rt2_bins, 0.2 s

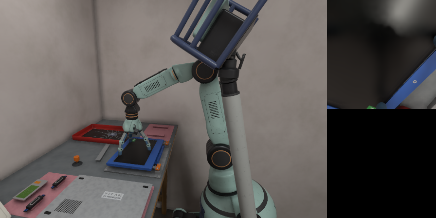R 400 -8 25, -1 0 -100, 100 -1 -1, 142, tips 0 -82 146, 68 39 147, -69 40 146. Base. Camera 123 760 435, 16 -95 -26, -99 -17 2

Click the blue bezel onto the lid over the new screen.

0 128 128 126 128 128 128 14 128 130 128 130 129 127 126 129 128 128 128 128
